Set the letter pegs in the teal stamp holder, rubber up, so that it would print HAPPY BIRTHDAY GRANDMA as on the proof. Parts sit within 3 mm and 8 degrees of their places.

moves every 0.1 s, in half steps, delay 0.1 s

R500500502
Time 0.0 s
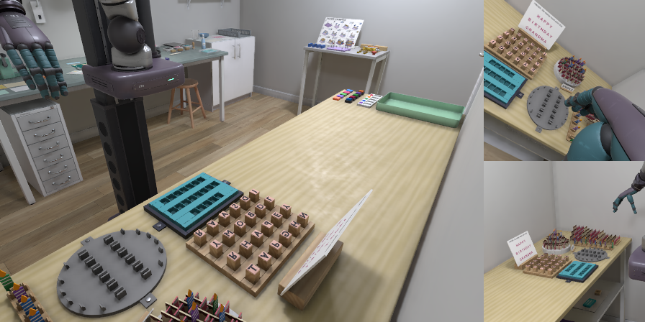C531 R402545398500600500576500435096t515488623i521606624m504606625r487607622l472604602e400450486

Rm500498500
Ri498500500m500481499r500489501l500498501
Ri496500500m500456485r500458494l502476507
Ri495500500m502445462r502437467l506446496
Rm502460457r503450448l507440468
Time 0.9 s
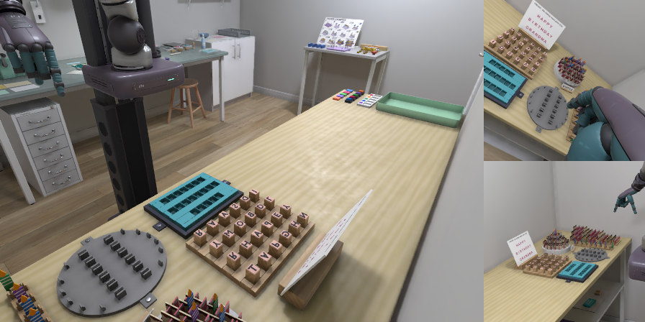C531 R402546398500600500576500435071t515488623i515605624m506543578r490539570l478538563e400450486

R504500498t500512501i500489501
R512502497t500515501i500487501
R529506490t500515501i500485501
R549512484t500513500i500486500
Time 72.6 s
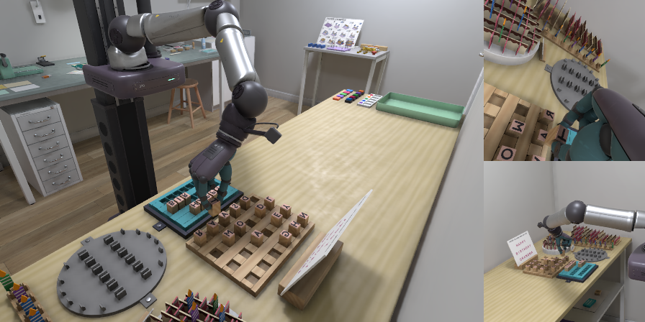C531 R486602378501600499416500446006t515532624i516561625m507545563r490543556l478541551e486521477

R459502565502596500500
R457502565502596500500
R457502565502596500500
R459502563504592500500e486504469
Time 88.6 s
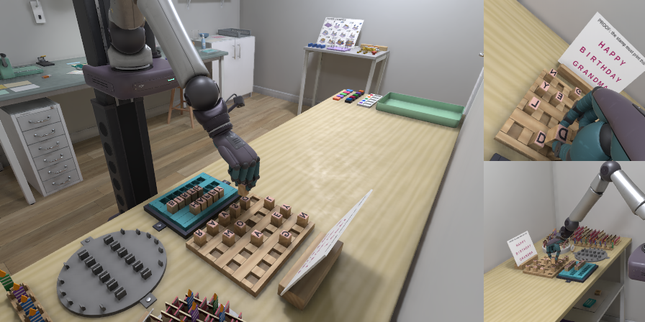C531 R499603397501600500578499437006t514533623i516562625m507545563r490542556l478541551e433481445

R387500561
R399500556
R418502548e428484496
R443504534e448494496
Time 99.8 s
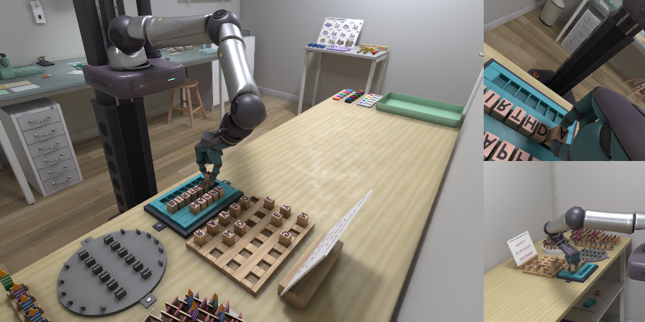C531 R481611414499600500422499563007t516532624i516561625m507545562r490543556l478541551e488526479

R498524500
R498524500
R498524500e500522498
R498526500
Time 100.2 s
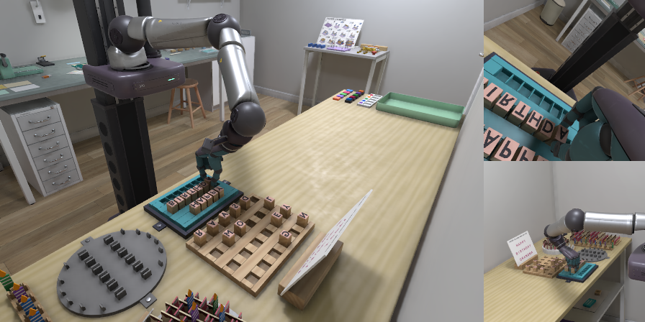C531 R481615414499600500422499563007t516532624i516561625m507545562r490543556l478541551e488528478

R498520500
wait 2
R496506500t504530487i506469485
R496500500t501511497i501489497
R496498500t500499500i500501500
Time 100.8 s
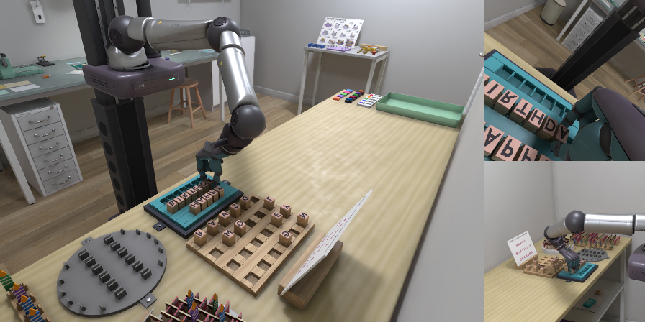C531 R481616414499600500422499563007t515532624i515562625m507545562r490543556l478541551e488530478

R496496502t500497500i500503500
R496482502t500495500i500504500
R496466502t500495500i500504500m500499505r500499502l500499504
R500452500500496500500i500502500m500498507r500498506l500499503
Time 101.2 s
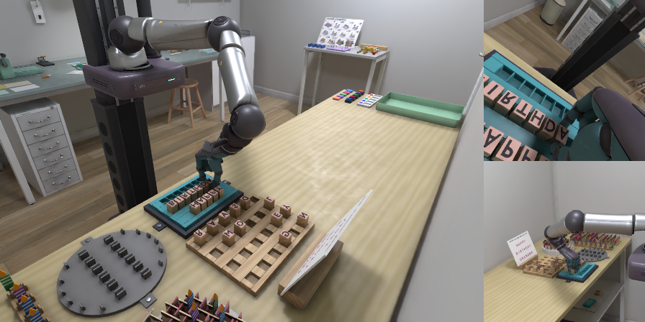C531 R481615414499600500422499563012t515528624i515565626m507545562r490543556l478541551e488529478

R504452498500490500500t500499500m500499508r500499504l501498505
R511466493500476500500t500501500l501500503
R519482489500464500500m500501503r500500502l500500503
R527496486500446500500m500500502l500500503
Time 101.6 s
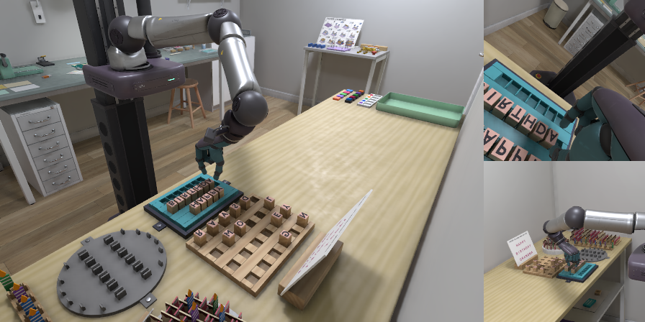C531 R482608414499600500419499559015t515526624i515568626m507544571r490541561l478540556e488525480

R536500481500432500500m500500502r500500502l500500502e511514539
R544500477500416500500r500500502e514516549
R548498476500408500500m500500502r500500502l501500501
R552498474498402500500
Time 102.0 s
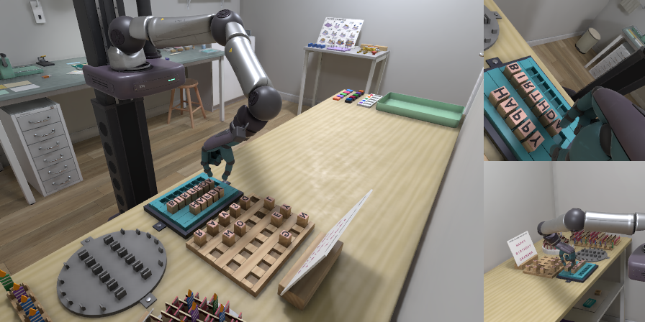C531 R488607411499600500403499524014t515526624i515568626m507544573r490541563l478540558e490526486

R552498474498402500500r500500501
R554498472498400500500r500499501l500499501
R552498472500400500500
R552500472500400500500e503484542
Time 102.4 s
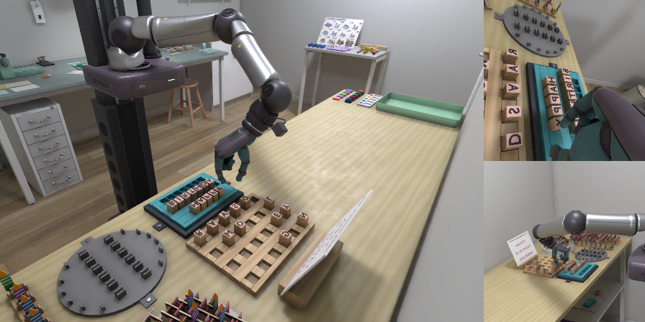C531 R499607405500600500409499458014t515526624i515568626m507544574r490540565l478539560e492524498

R552498472500400500500
R552498472498402498500
R552498472498402498500
R550500472500402498500
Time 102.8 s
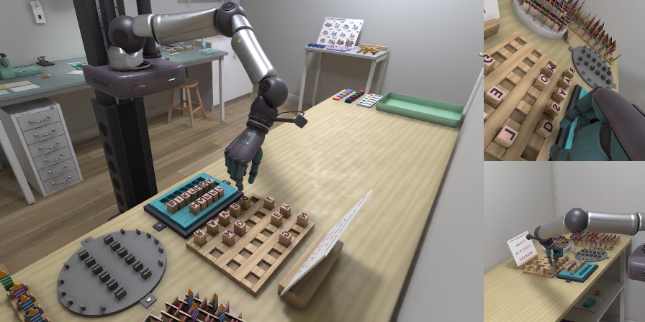C531 R507607401499600500443500418014t515526624i515568626m507544574r490540566l478539560e492520502

R550500472500400500500
R550500472500400498500
R550500474500400498500
R550498474500402498500
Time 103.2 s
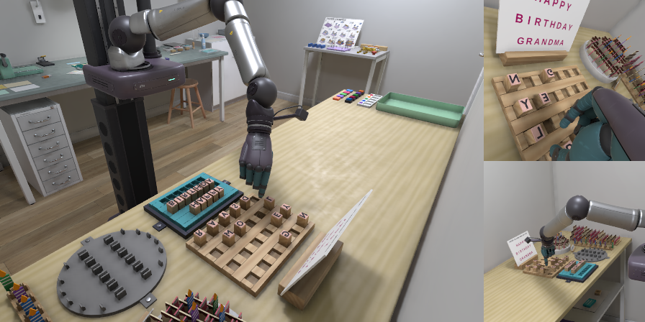C531 R518608396499600501508501400014t515526624i515568626m507544574r490540566l478539560e485504488

R550496474500406498500
R548492474500414496500
R542492475500426496500
R532498480500442496500
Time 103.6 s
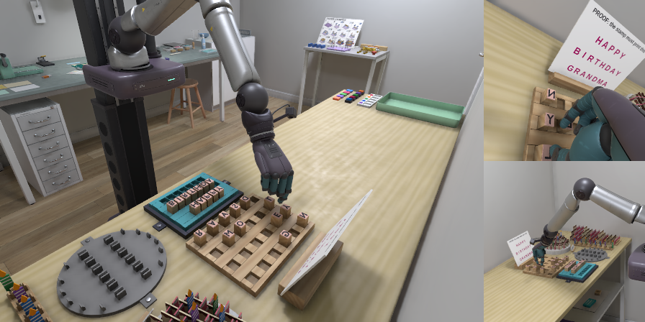C531 R527608391498600500559501419014t515526624i515568626m507544574r490540566l478539560e468496461

R521512486500458496500
R511528491500474496500
R504540494502486496500
R502538498
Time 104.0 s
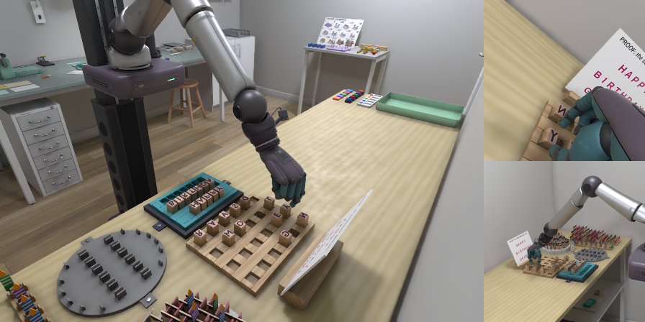C531 R530610389499600499577500436014t515526624i515568626m507544574r490540566l478539560e460499450

R498532500
R498518502500500500500
hold
R498502502
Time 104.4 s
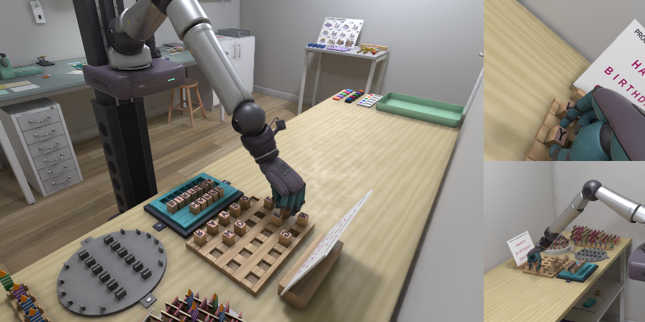C531 R531616389500600500578500438014t515526624i515568626m507544574r490540566l478539560e459504446

hold
hold
R498498500t500504501i500494500
hold
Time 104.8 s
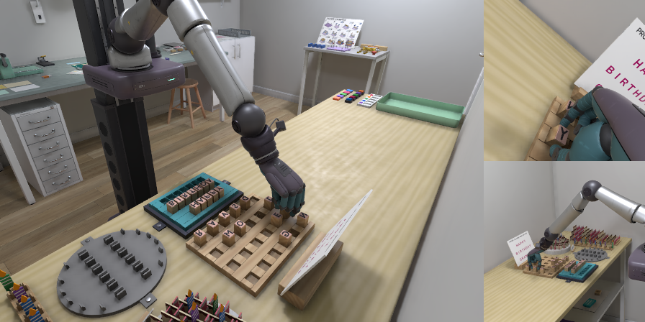C531 R531617389500600500578500438013t515527624i515566626m507544574r490540566l478539560e460504446

Rt500505500i500494500
Rt500502499i500497499
Rt501517494i503483494m500500498r500500499l501501498
Rt503531487i506470486m500500497r500500497
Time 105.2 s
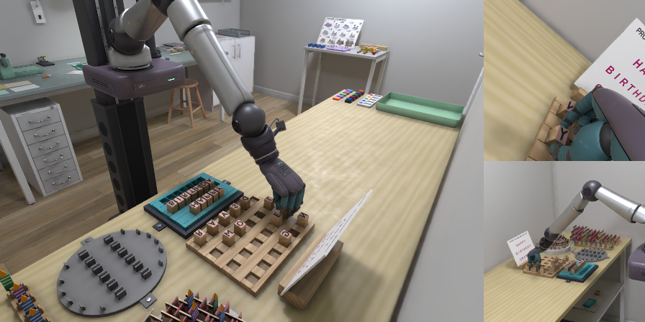C531 R531617389500600500578500438008t515530624i515562625m507544574r490540565l478539560e460504446

R498496502t505541479i508462478m500500497l501500497
R498486502t505539480i508462478m500500497r500500497l501500497
R498470500m500500497r500500497
R498452500t505538481m500500497r500500497l501500498
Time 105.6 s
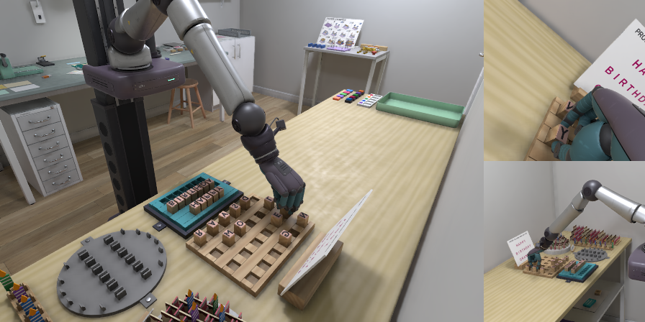C531 R531616389500600500578500438006t515532624i516562625m507544570r490540562l479539556e459503446

R496440502m500500497r500501497l500500498
R483442511
R466450521m500500497r500501497l500500498
R441470536
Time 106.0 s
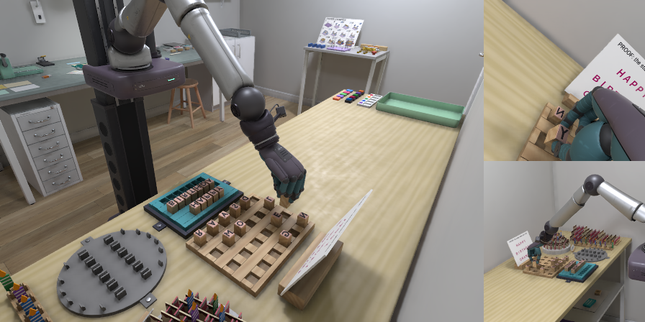C531 R529606390500600500578500438006t515532624i516562625m507544567r490541558l479539554e456494449

R418484550m500500497r500501498l500501498
R401496560
R391498566
R386500569m500501499r500501499l500501499
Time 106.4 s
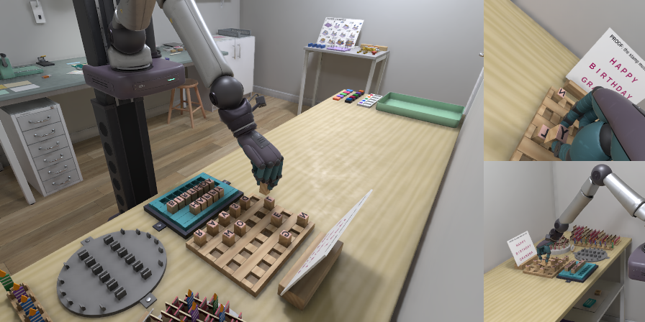C531 R516604398500600500578500438006t515532624i516562625m507544564r490542557l478540552e449486450

R386500571
R388500570
R395500566
R409502555
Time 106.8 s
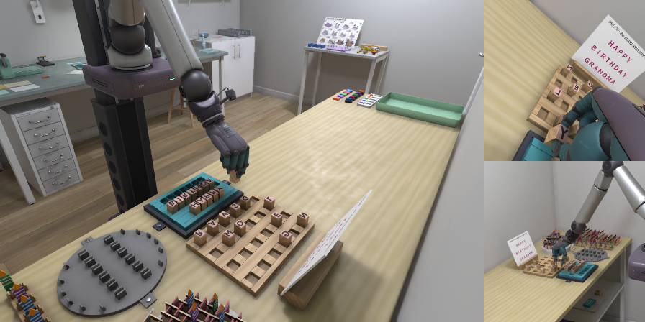C531 R496604410500600500578500438006t515532624i516562625m507545563r490542556l478541551e436477450

R428504545
R456504529
R475506514
hold
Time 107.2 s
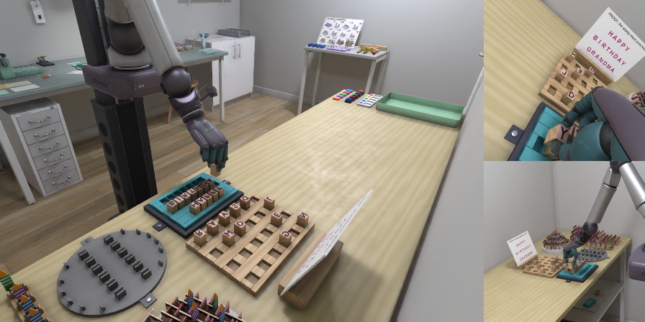C531 R484605418500600500578500438006t515532624i516562625m507545563r490542556l478541551e427473449

R496502502
hold
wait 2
R500510500498502498500
R498522500498504498500
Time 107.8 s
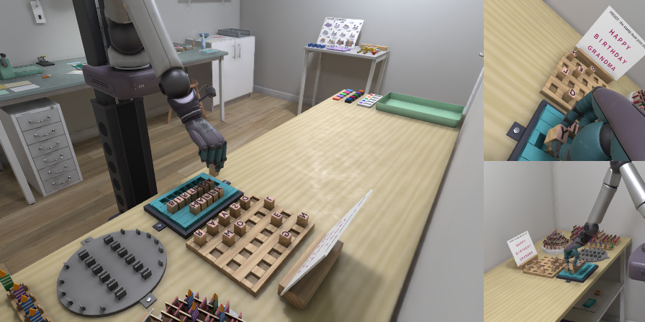C531 R484605418500600500578500438006t515532624i516562625m507545563r490542556l478541551e427474449

R498532502498504498500
R498534500498504498500
R500532502
R500528500
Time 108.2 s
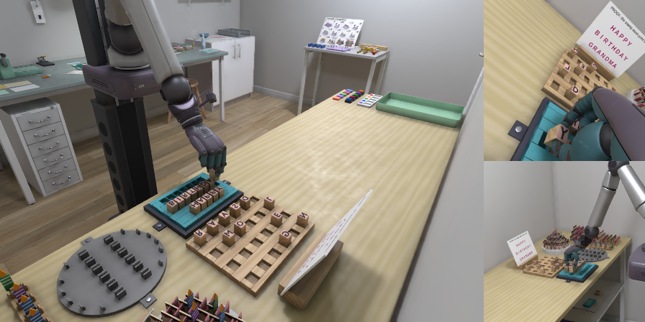C531 R484611418501600499577499436006t515532624i516562625m507545563r490542556l478541551e429478445

R500524502
R498522500
R498524502
R498524502
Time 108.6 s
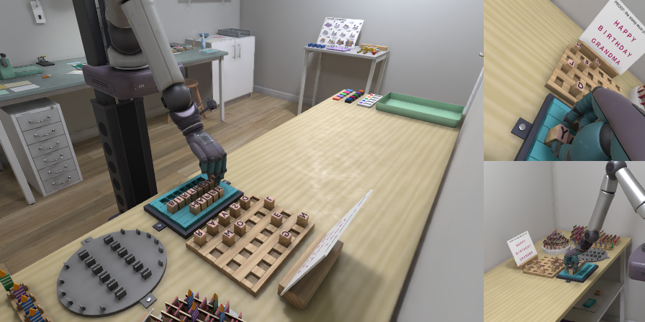C531 R484615418501600499577498436006t515532624i516562625m507545563r490542556l478541551e430482443

R498520502
hold
Rt506538481r499501500
hold
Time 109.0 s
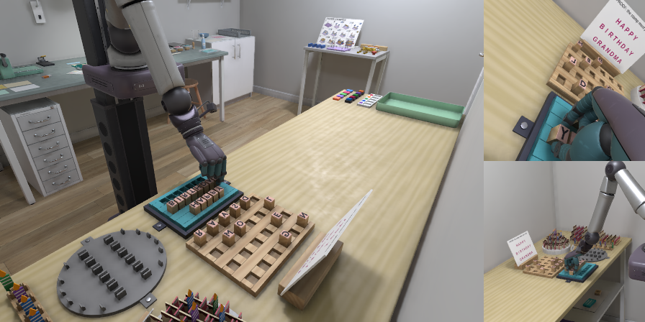C531 R484616418502600498576498436006t515532624i516561625m507545563r490543556l478541551e431483442

hold
R498506502t502521493i503479492
R498500502t499500500i500499500r501500500
R498498502t500498500i500502500
R496496502t500497500i500504500
R496484504t500497500i500504500
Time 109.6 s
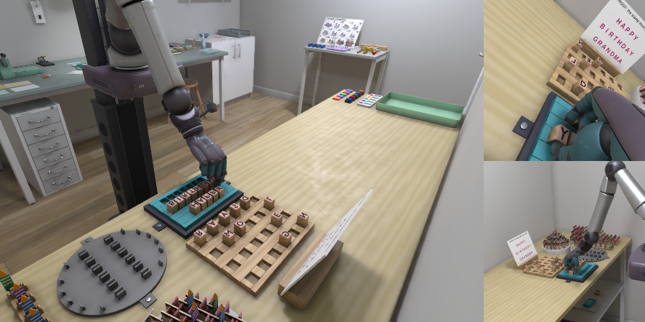C531 R484616418501600499577498436010t515529624i515564625m507545563r490543556l478541551e431482443

R498470502
R504460496t500497500i500501500m500499502r499499501l500499501
R511458485t501499500m500499505r500498504l500499503
R527470468m499500506r500499504
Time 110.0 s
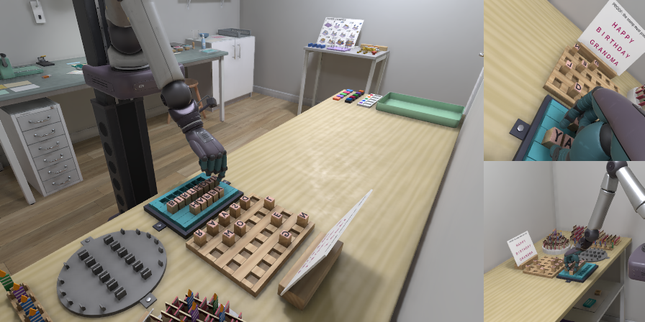C531 R485610417501600499577498436014t515526624i515567625m507544565r490542558l478540552e429478446

R542484449m499501505r500499507l501499505
R560496430m499501504
R571500417500498500500m500500502r500499505l500500503
R577498412m500500502r500500502l500500502
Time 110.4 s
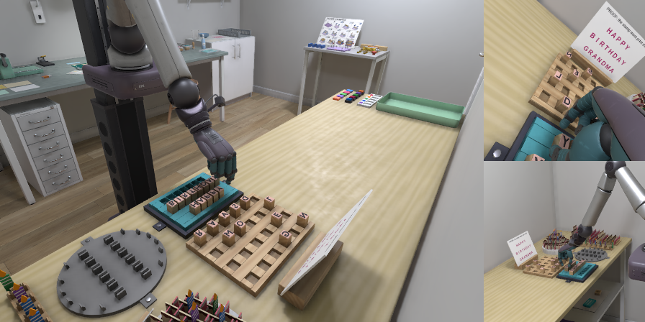C531 R494609406501600499577499436015t515526624i515567625m506545571r490541565l478540557e433481445

R575498410500498500500m500500502r500500501
R577498410l501500501
R577498408l501500501
R577498408500498500500m500499501
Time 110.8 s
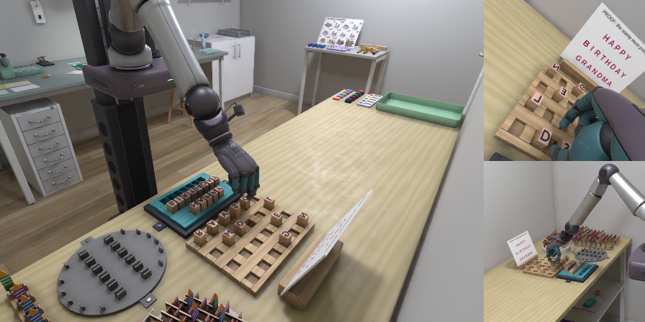C531 R506609392501600500577499437015t515526624i515567625m506545573r490541566l479540558e438487442

R575498408
R575496412m500499501
R573498415m500500501
R562504429498500500500
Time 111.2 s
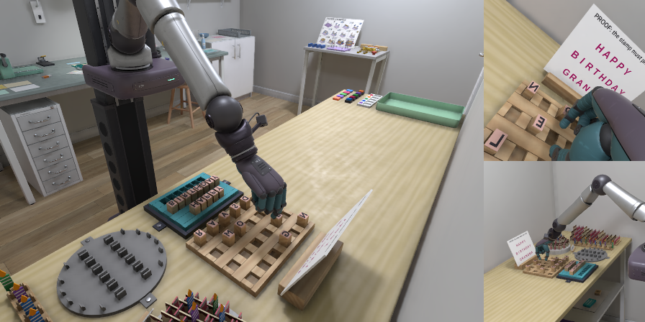C531 R521609374500600500578500437014t515526624i515567625m506544574r490541566l479539559e448503438

R547514443
R529524464
R514532481
R504534494
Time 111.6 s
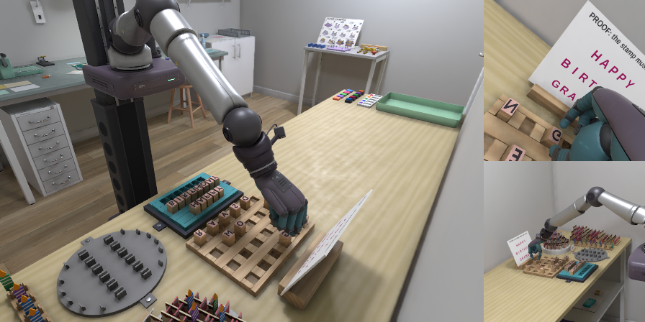C531 R528613366500600500578500437014t515526624i515567625m506544574r490541566l479539559e452515436

R500528500
R500516502
hold
hold
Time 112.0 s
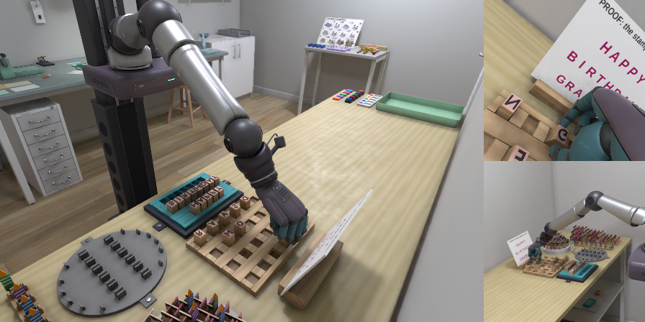C531 R528617365500600500578500437014t515526624i515567625m506544574r490541566l479539559e453519436

hold
hold
hold
R500496502
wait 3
Rt500504500i500495500
hold
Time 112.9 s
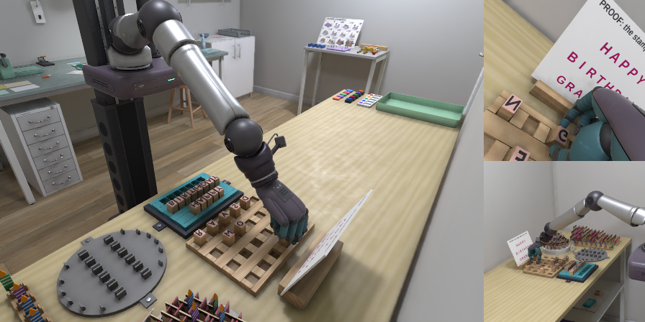C531 R528616366500600499578500437014t515526624i515567625m506544574r490541566l479539559e453518436

Rt500504500i500495500
Rt500499500i500498500
Rt501514496i502485495m500500499r500500499l500500499
Rt503529489i505471487m500500497r500500497l500500497
R498496502t505540481i508463479
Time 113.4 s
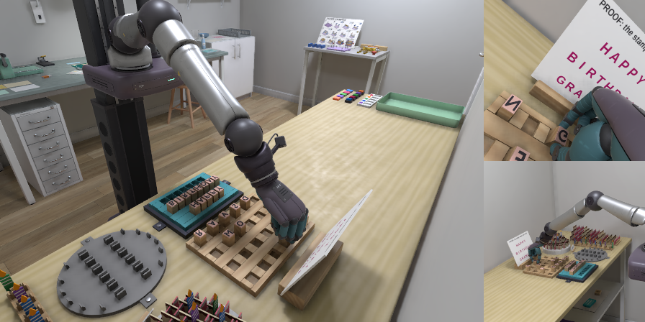C531 R528616366500600499578500437008t515530624i515561625m506544573r490541565l479539558e453518436

R498484502m500500497r500500497l501500498
R498468502t505539481i507463479m500500497r500500497l501501498
R498446502m500500497l500501498
R496434502m500500497r500500497l500500498
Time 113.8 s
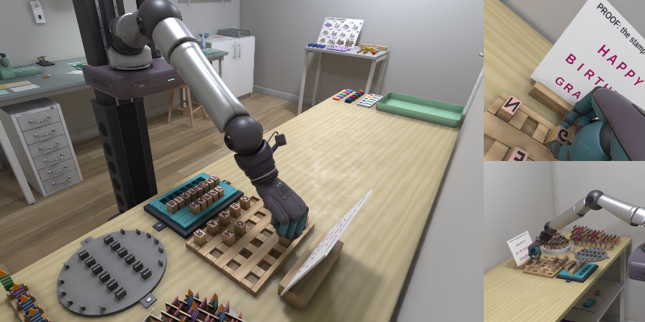C531 R528614366500600499578500437006t515531624i516561625m506544570r490540562l479540556e453517436

R492434503500508500500m500500497l500500498
R483448509502518500500m500500497r500501497l500501498
R473470514502532500500
R460486519500546500500m500500497l500501498
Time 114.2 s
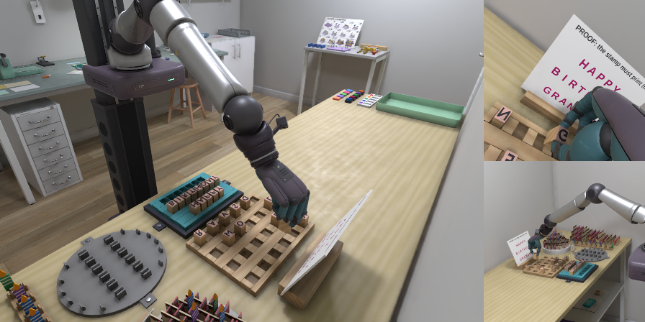C531 R527603366500600500574500433006t515531624i516561625m506544566r490541558l479541552e453505441

R446496524500562502500r499501498
R436498529500576502500
R425498530500588502500
R421496532498594500500
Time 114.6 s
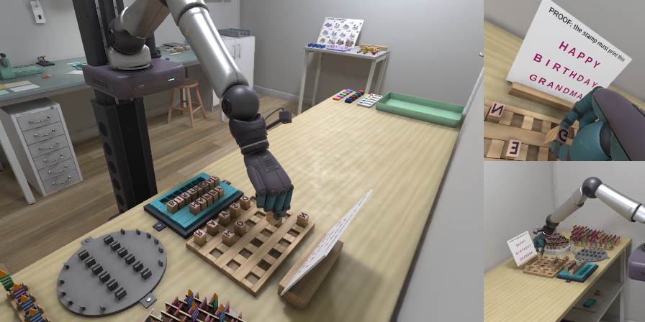C531 R519603370500600501549501413006t515531624i516561625m507544563r490542556l478542551e462499452

R419494532498596500500
R419494532498596502500e583552613
R419496532500596502500
R421498534500598502500
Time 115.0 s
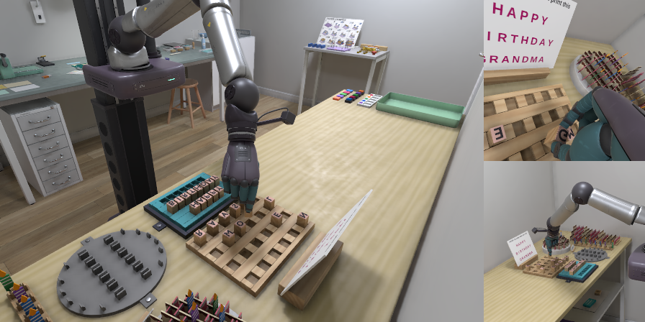C531 R505602376501600500494500400006t515531624i516561625m507544563r490542556l478542551e479502473

R421500534500598502500
R419500536500596502500
R419500536500596502500
R417502536502596502500
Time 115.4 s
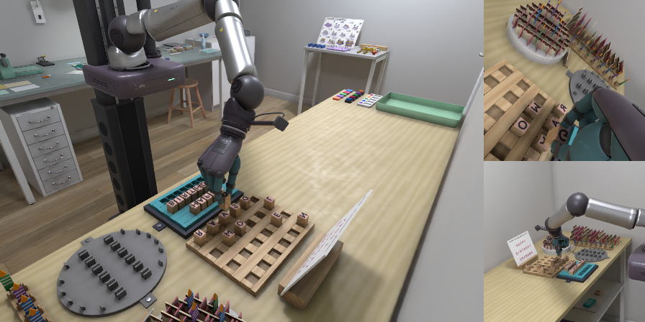C531 R492602381501600500440500420006t515531624i516561625m507544563r490542556l478542551e486511483

R417502534502596502500
R417502534502596500500
R419502534502596500500
R419502536502598500500
